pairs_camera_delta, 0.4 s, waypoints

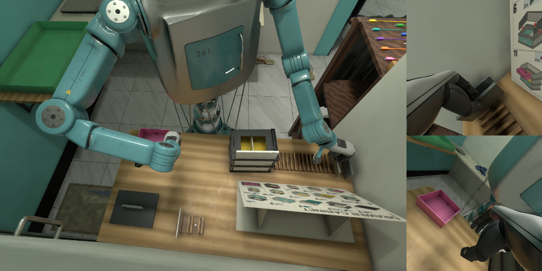R -106 59 790, 6 48 88, 5 -88 48, 48, tips 15 15 124, 21 78 125, 4 78 125. L 529 91 836, 26 48 83, -96 4 28, 2, tips 15 -38 124, 20 -55 125, 4 -55 125. Base. Camera 878, -6 -48 -88

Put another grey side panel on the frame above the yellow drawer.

R: position x=+0 y=+0 z=+0 grip=+1 thumb thumb_x=+0 thumb_y=+0 thumb_z=+0 index index_x=+0 index_y=-1 index_z=+0 middle middle_x=+0 middle_y=+0 middle_z=+0 | L: position x=-17 y=-46 z=-65 rotation rx=-0.4 ry=+3.1 rz=+6.5 grip=-2 thumb thumb_x=+2 thumb_y=-15 thumb_z=-5 index index_x=+0 index_y=+10 index_z=-4 middle middle_x=+1 middle_y=+6 middle_z=-3 | base forward=+0 left=+0 turn_left=+0.0
